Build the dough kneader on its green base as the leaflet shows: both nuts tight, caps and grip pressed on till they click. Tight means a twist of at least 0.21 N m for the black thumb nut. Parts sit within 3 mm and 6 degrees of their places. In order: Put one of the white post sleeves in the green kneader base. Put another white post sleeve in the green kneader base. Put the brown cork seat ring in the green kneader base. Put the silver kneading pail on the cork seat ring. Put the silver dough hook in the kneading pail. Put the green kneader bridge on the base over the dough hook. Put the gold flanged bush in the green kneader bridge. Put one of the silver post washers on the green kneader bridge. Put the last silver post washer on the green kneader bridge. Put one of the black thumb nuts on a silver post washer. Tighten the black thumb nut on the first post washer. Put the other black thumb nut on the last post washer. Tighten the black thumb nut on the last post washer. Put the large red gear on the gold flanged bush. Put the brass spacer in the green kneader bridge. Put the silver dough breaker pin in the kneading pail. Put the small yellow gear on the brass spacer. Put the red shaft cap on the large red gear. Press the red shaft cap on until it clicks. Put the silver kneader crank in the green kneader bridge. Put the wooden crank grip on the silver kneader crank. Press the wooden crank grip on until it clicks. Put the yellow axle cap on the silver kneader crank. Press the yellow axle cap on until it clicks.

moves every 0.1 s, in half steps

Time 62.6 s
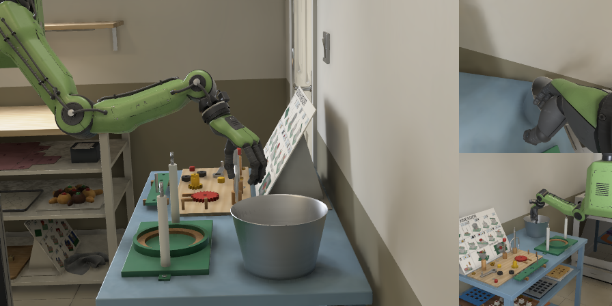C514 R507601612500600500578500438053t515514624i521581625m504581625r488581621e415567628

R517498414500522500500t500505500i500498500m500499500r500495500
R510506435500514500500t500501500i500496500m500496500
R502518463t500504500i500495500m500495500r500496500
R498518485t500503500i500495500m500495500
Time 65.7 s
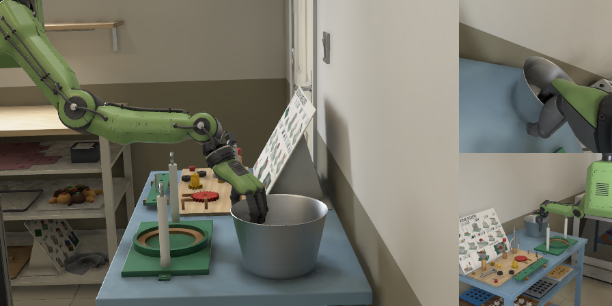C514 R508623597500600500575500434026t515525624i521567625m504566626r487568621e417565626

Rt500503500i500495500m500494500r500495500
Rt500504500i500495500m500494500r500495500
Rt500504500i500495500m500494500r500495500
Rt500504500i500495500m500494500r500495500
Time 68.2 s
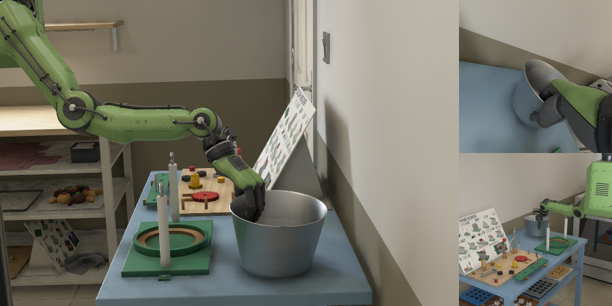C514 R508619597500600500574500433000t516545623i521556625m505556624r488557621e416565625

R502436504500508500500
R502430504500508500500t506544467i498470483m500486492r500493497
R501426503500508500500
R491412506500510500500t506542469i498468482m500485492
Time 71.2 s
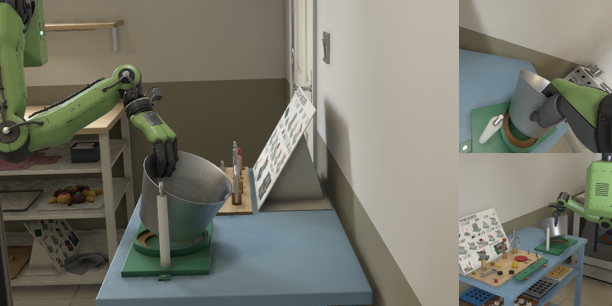C514 R461600621499600500567500425000t517545623i521556625m505555624r489557621e378577616

R476532508501488498500
R471532512501484498500
R471534512500484500500
R474534512500486500500
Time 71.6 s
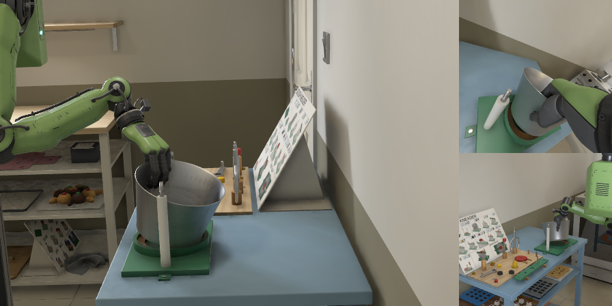C514 R456607623500600500574500433000t517545623i521556625m505555624r489555621e369577615

R478534512502486501500
R482528510500488500500t504543469i498470482r500496499
R487524506500490500500
R490520505500492500500
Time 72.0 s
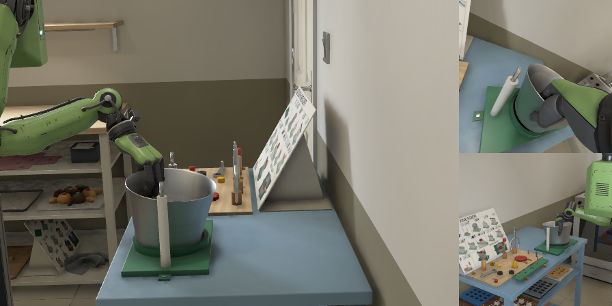C514 R452613624500600500580500439000t518544623i521556625m505554623r489553620e362577614

R490522505502494501500
R490522505502492501500
R490522505500492500500
R492516502t503544468i498469482m500488493
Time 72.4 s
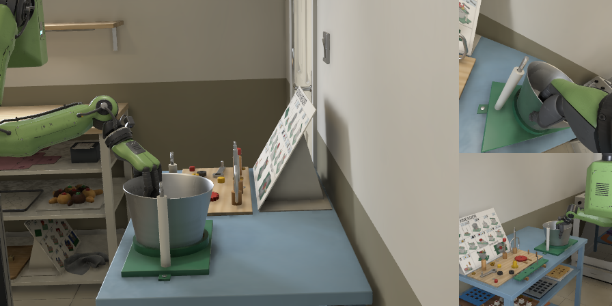C514 R450617625501600500583499444000t518544623i521556625m505554624r489552620e359576614

hold
hold
hold
R497502505501500503500t502544468i497470482m498486492
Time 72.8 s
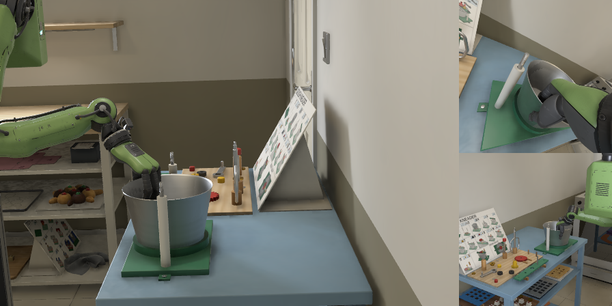C514 R450617625501600500583499444000t518544623i521556625m507555624r489553620e358576614

hold
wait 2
R498504506t499525488i498484493m499493497r500499500
Rt500499500i500499500m501500500r500499500
Rt500499500i501501500m501502500r500501500
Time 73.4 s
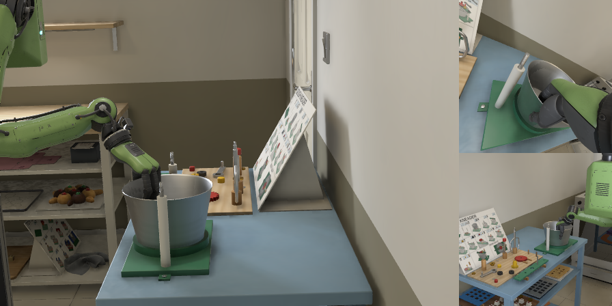C514 R450617625501600500583499445000t518543624i520558625m506555624r488553621e358576614

Rt501497500i502502500m501503500r500503500
Rt500497500i501503500m500504500r500504500
Rt499489500i500507500m500509501r500507500
Rt498481500i500517499m499518501r500512500
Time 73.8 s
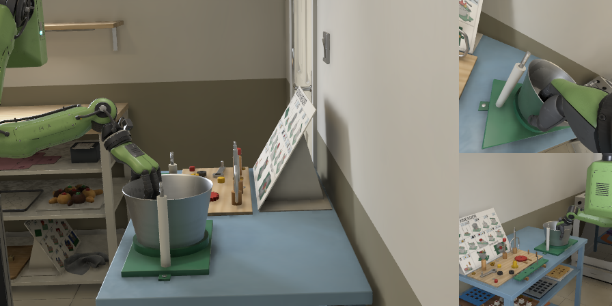C514 R449618625500600500583500444012t517536624i522564625m507563624r488559621e358576614

Rt498479501i499523499m498518501r500515501
Ri499513500m498511501r499513501
Rt499492500i499501500m498503500r499510500
hold
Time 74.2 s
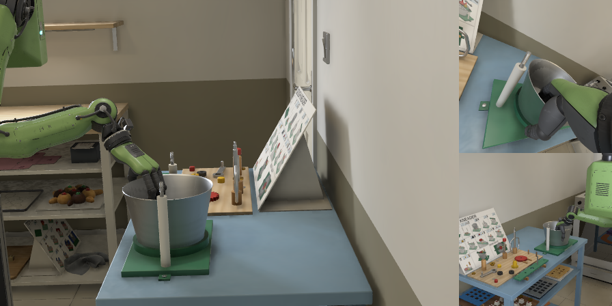C514 R449618625500600500583500444045t515518624i521579625m505577625r488575621e358577615

Ri500496500r500503500
hold
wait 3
R500488500500504500500
R500466500500510500500
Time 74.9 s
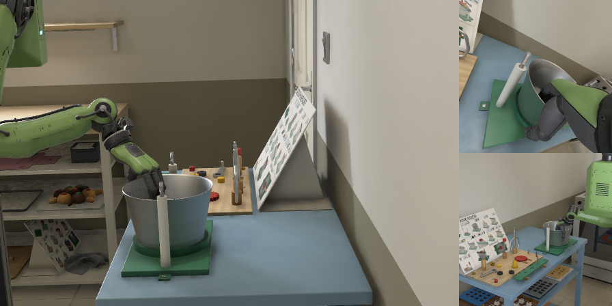C514 R449617626500600500583500444044t515517624i521576625m504576625r488577622e359577614

R500440500500518500500
R500418500500526500500
R503406499500530500500
R506400499499532502500
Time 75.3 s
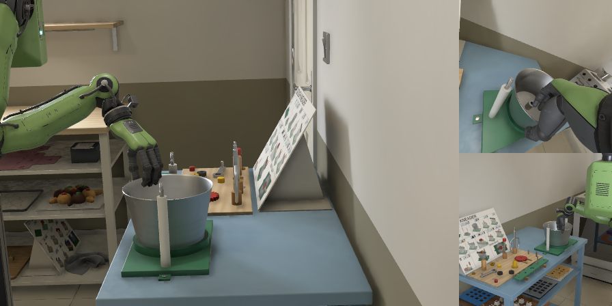C514 R449602625501600500572500430044t515517624i521576625m504576625r488577622e366576613

R513404494498526499500
R525412490494514494500
R536434485493506493500
R540462483
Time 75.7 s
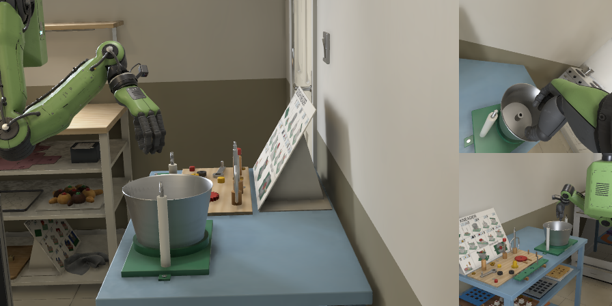C514 R454584624504600498563496422044t515517624i521576625m504576625r488577622e381575613

R533484485
hold
hold
hold
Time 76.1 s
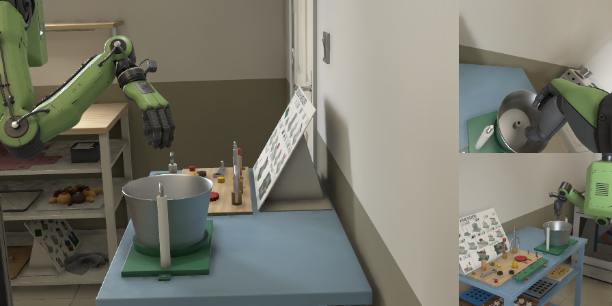C514 R459582622504600497562495422044t515517624i521576625m504576625r488577622e385574613

hold
hold
B499500503
B494500513
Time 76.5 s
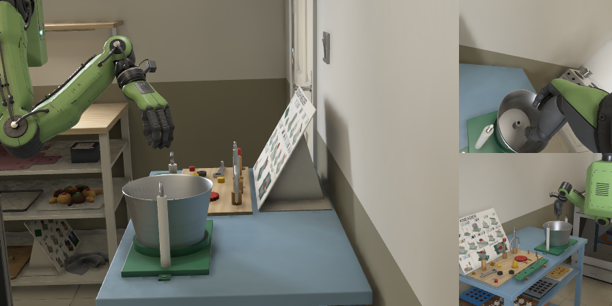C514 R459582622504600497562495422044t515517624i521576625m504576625r488577622e385574613

R500498500 B488500528
R499498502 B482499542
B477499553
R499498502 B473499562
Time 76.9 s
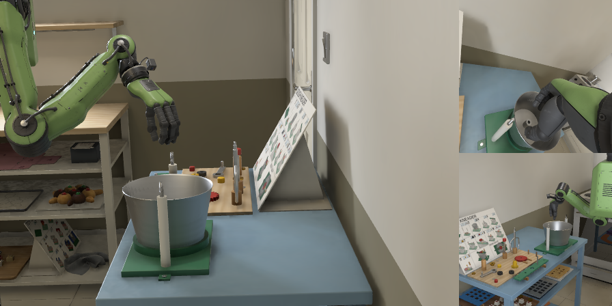C514 R460582635504600497571495430044t515517624i521576625m504576625r488577622e388574618

B470498568
B468498574
R499500502 B468498574
B469498572
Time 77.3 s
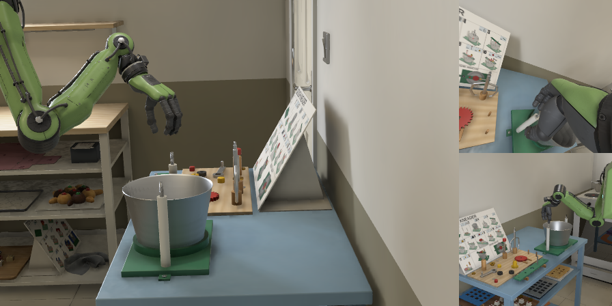C514 R458582658505600498584495446044t515517624i521576625m504576625r488577622e392574626

B471498568
B475499560
B480499548
B485499536
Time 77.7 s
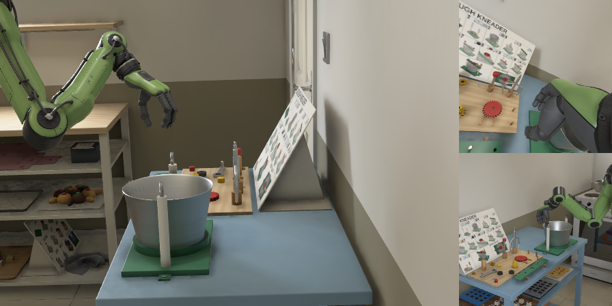C514 R453582676505600499592495462044t515517624i521576625m504576625r488577622e393574633

R503502499 B491500522
hold
R501500498
hold
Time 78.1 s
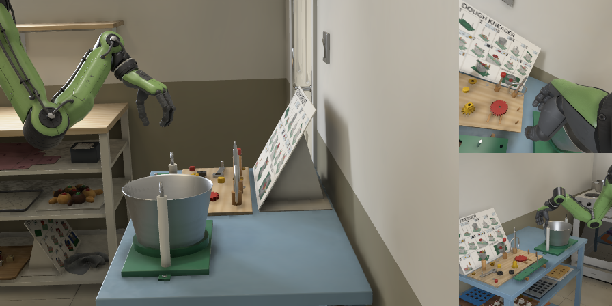C514 R452582679505600499594495465044t515517624i521576625m504576625r488577622e393574634

hold
hold
hold
hold
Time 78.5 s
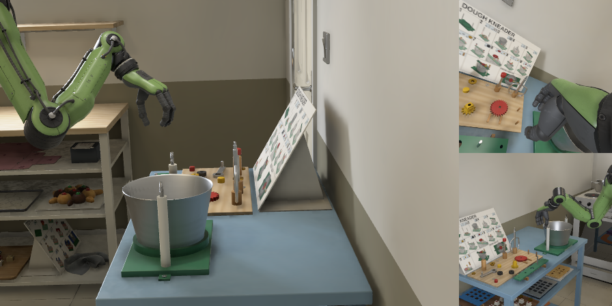C514 R452582680505600499594495465044t515517624i521576625m504576625r488577622e393574634

hold
Ri500501500
Rt500495502i501507502m500503501r500497499
Rt499485502i502517502m501512502r501480490
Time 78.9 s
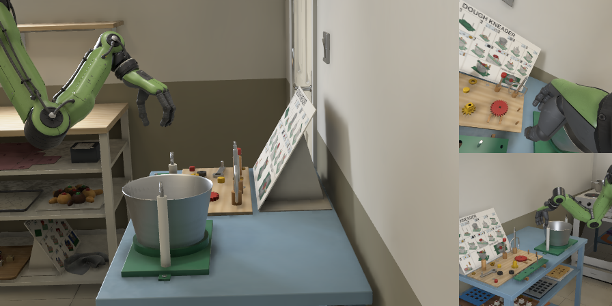C514 R452582680505600499594495465050t515514625i521581626m504578626r488575621e393574635

Rt500476500i502521500m501523501r502465470
Rt500477497i502519498m502525499r502468452
Rt500485497i501514497m501518498r502483460
Rr501499478
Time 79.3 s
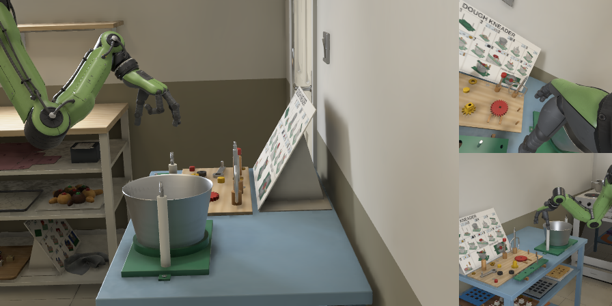C514 R452582680505600499594495465096t515489623i524604625m506604625r490539573e393574635

Rr500499493
Rr500501495
R507500500500502500500t500510501i500491501m500494500
R528500501501506503500t500511501i500484501m500488500
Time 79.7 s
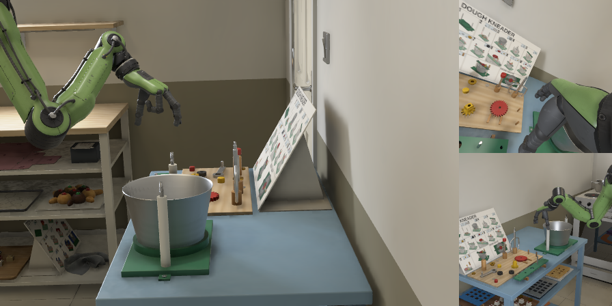C514 R453582680505600499593495464093t515493624i523600625m506603625r490540567e394574635

R551500502500512504500t500513501m500488500
R570500502502518508500t500512500i500488500m501488500
R581500500503520507500t500512500i500488500m501488500
R589498498502514504500t500512500i500488500m500488500
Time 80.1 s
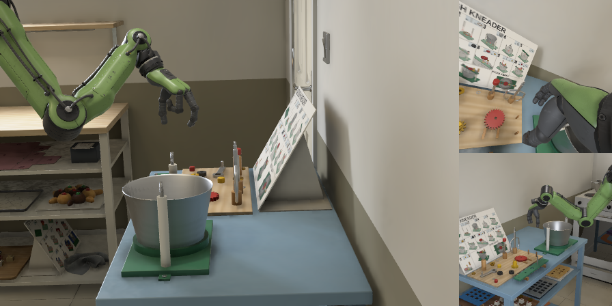C514 R468582680500600500588500453061t515508624i523583625m507586625r490540566e402571642

R593498495t500512500i500488500m500488500
R599498494t500511500i500488500m500488500
R600498493499498497500t500509500i500495500m500488500
R602500492499494497500t500508500i500495500m500495500
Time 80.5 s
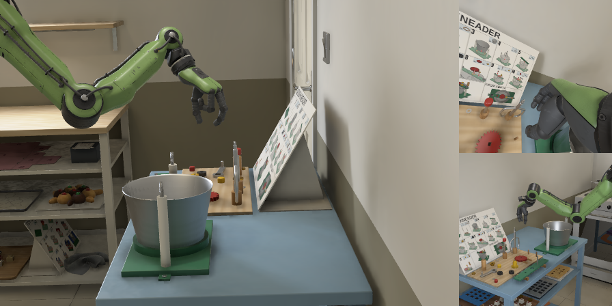C514 R488582679499600500588501453036t515521625i523571625m506572625r490540566e411565649

R595506489499492497500t500503500m500495500
R575524491499492497500t500503500
R550540492499492497500t501507498i500496499m500495499r500500499
R524542496499494497500t500501500i500499500m500499500r500500499
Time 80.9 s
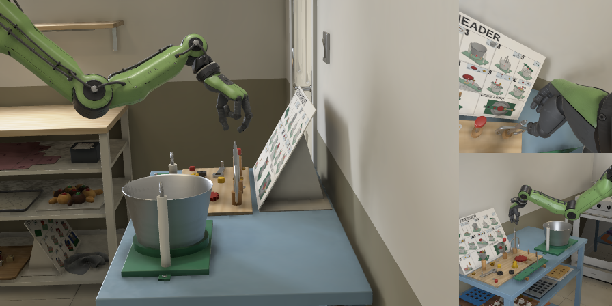C514 R502588678499600500591501458025t515527624i523567625m506567625r490540566e417560654

R506532499499496497500t500500501r500499500
R498516499t500498501r500500501
hold
R500500500500500500500
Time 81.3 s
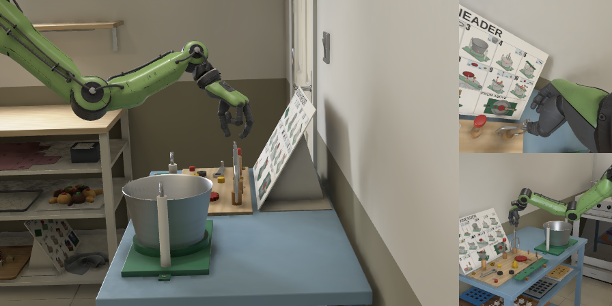C514 R502590678500600500591500459027t515525625i524568625m506568625r490540567e416562654

hold
hold
hold
R497518501500498500500
R496538500
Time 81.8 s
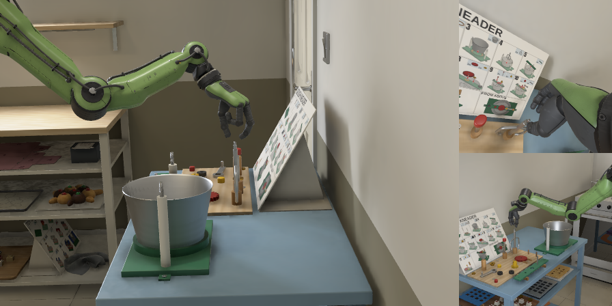C514 R502592678500600500591500459027t515525625i524568625m506568625r490540567e416562654

R497548498500496500500
R500542500500496500500
R500538500500494500500
R500534500
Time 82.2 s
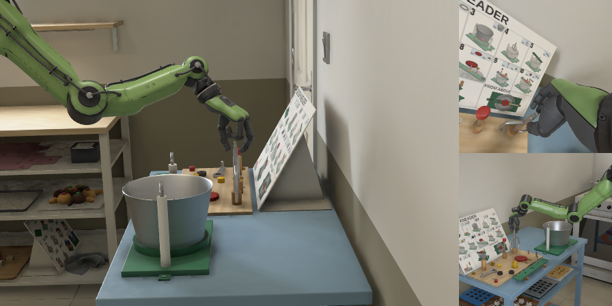C514 R502601678500600500593500462027t515525625i524568625m506568625r490540567e413564654

R500522500
R500506500501498498500
hold
R500498500500500500500
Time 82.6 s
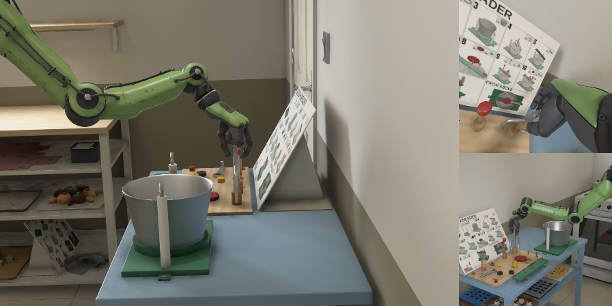C514 R502604678500600500593500464027t515525625i524568625m506568625r490540567e412565653

hold
R499500502
hold
hold
Rt500506500i500495500m500495500
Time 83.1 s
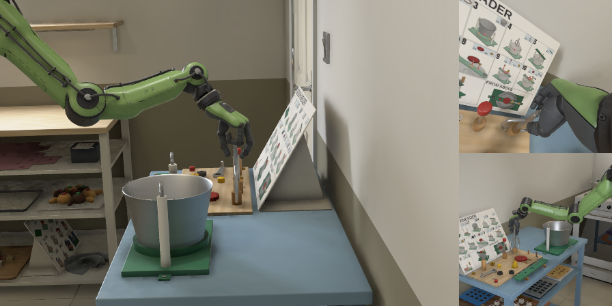C514 R502604678500600500593500463027t515526625i524568625m506568625r490540567e413565654

hold
Rt500506500i500495500m500495500
Rt500505500i500495500m500495500
Rt500505500i500495500m500495500
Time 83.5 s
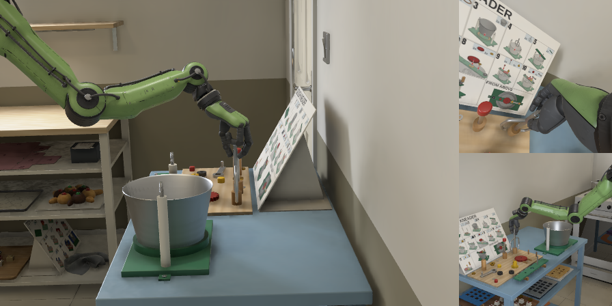C514 R502604678500600500593500463013t515533625i524561626m506561625r490540567e413565654

Rt500505500i500495500m500495500
Rt500505500i500494500m500495500
Rt500505500i500494500m500495500
Rt500501500i500499500m500495500
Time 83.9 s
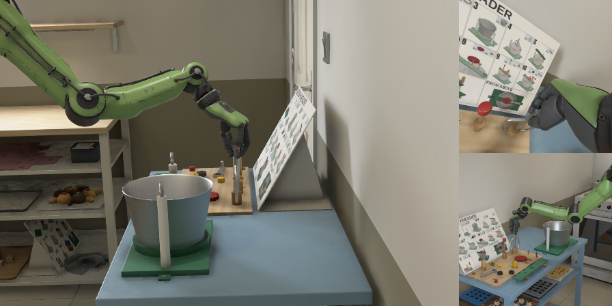C514 R502604678500600500593500463005t515536625i524556626m507556626r490540567e413565654

Rt500505498i499498499m500498499r500500499
Rt501510496i499496498m499497498r500500497
Rt501512496
Rt501509497r500500497
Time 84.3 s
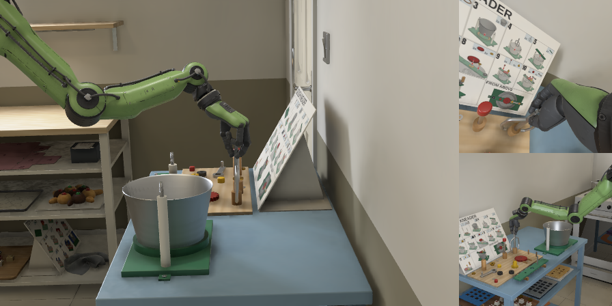C514 R502604678500600500593500463003t515538624i524556626m506556625r490540564e413565654

Rr500500497
Rt501507498r500500497
Rr500500497
Ri499495498r500500497
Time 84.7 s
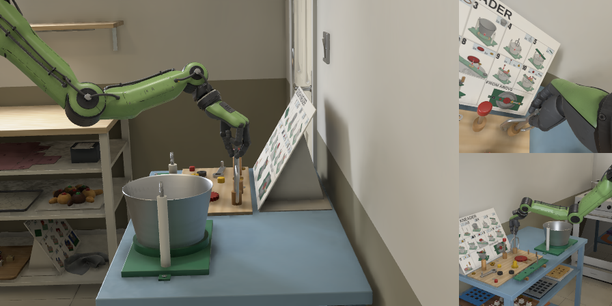C514 R502604678500600500593500463003t515538624i524556626m506556625r490540560e413565654

R500486500500502500500
R500462500500504500500t501508497r500501498
R502432501500506500500t501509497m500497498r500501498
R500406500500510500500t501510497i498494498m500496498
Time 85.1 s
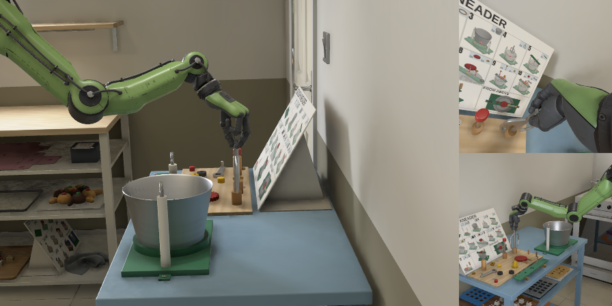C514 R502595678500600500592500460003t515538624i524556625m506556625r490541558e414564654

R499392502500510500500r500501498
R499388502500508500500
R500390500r500501499
R500394500500502500500
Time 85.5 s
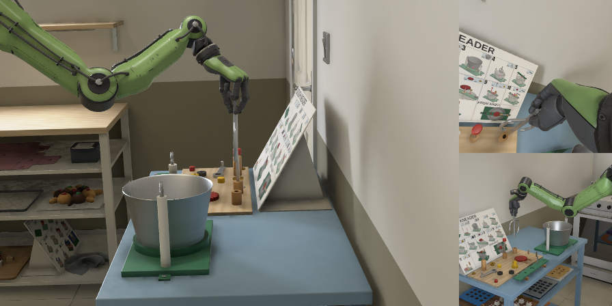C514 R502572678500600500590500456003t515538624i524556626m506556625r490542556e421556655

R498408499
R498426499
R498452499
R498478499
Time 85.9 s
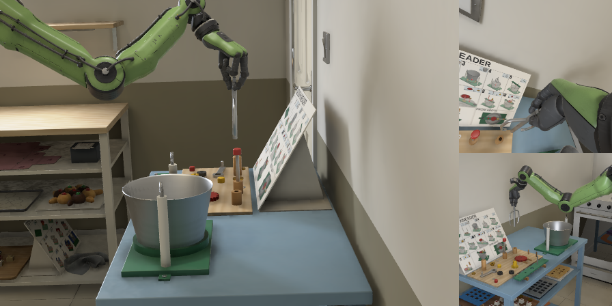C514 R502559678500600500589500455003t515538624i524556626m506556625r490543556e425550657

hold
hold
R499498502
R499498502 B498500496
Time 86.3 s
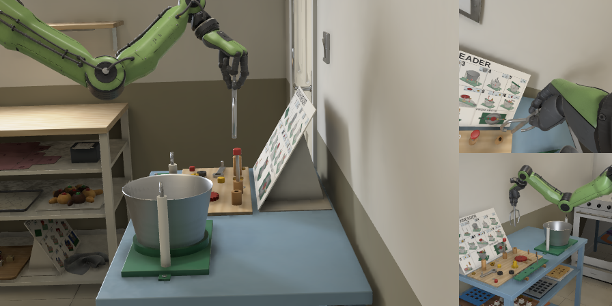C514 R502559678500600500589500455003t515538624i524556626m506556625r490543556e425550657

B493500486
B485500470
R495496492 B477501456
B470501443
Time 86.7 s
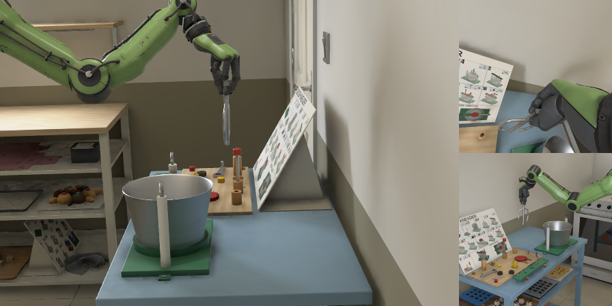C514 R495559655500600500585500447003t515538624i524556626m506556625r490543556e418550645

B465502435
R496494500 B462502429
B461502427
B463502429
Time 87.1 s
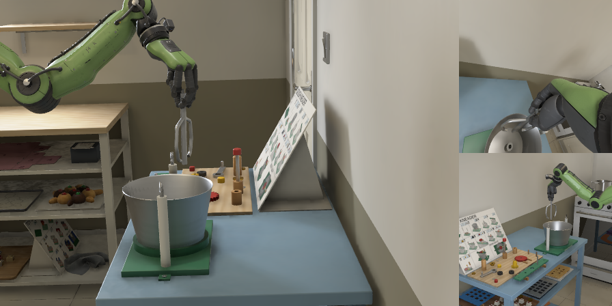C514 R470559610500600500572500430003t515538624i524556626m506556625r490543556e394550617

B465502432
R499498502 B470502441
B475501453
B483501468
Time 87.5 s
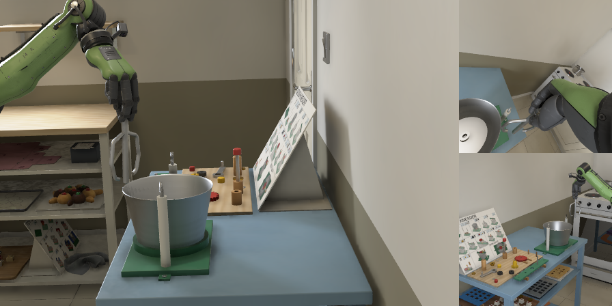C514 R445559579500600500560500420003t515538624i524556626m506556625r490543556e370550597

R503500507 B491500483
hold
R506502506
R503500502
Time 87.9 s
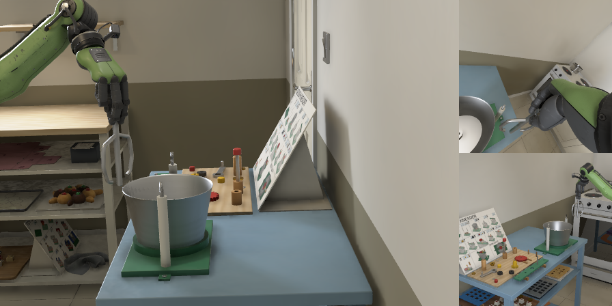C514 R443559578500600500558500419003t515538624i524556626m506556625r490543556e365550595

hold
hold
hold
hold
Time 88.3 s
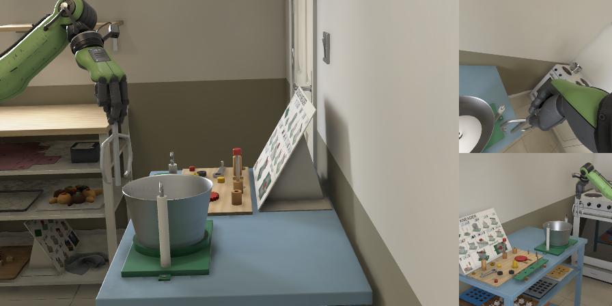C514 R443559577500600500558500419003t515538624i524556626m506556625r490543556e365550595

R504498505500498500500
R516498520500488500500
R530498538500478500500
R543498556500468500500
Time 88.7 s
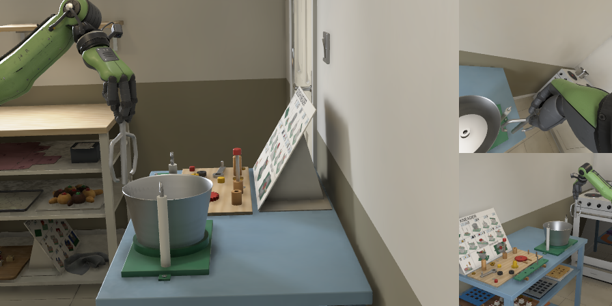C514 R447559582500600500567500425003t515538624i524556626m506556625r490543556e367550597

R550498567500464500500
R553502577500464500500
R551510580501464498500
R548530581499466497500
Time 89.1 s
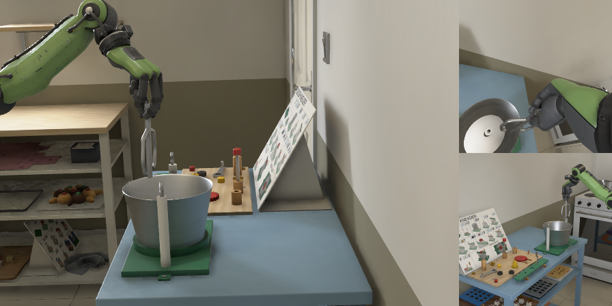C514 R458561598500600500584500445003t515538624i524556626m506556625r490543556e373549607

R544552573498468499500t501509497i498493497
R534578558500476500500
R523592538500486500500
R510590521501492498500
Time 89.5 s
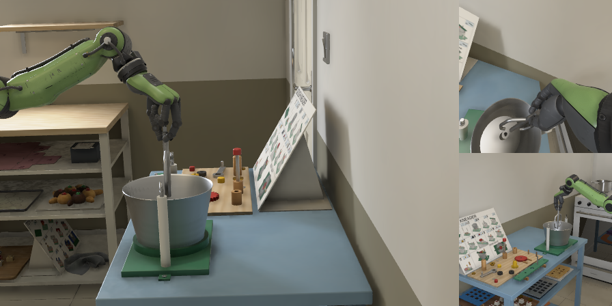C514 R464578608500600500591500459003t515538624i523556625m506555625r490543556e373553615

R503574507
R499554502501498498500
R499534502
R499516502
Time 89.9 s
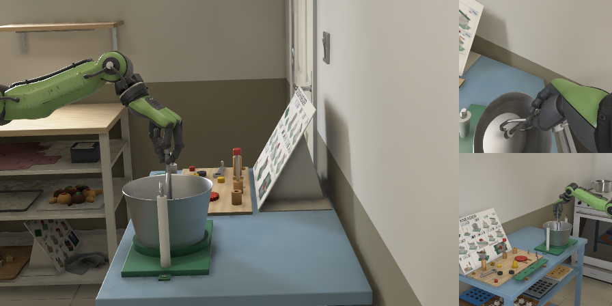C514 R464589608500600500592500460003t515538624i523556625m506555625r490543556e370557616

hold
hold
hold
R500496500
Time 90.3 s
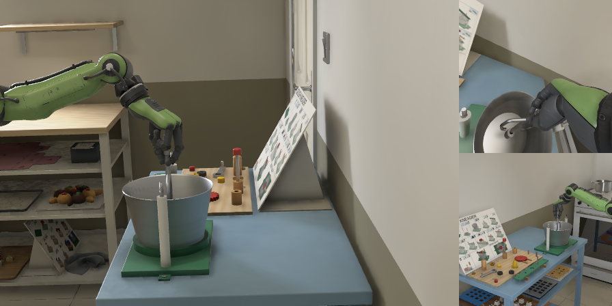C514 R464589608500600500592500460003t515538624i523556625m506555625r490543556e369557616

hold
hold
hold
hold
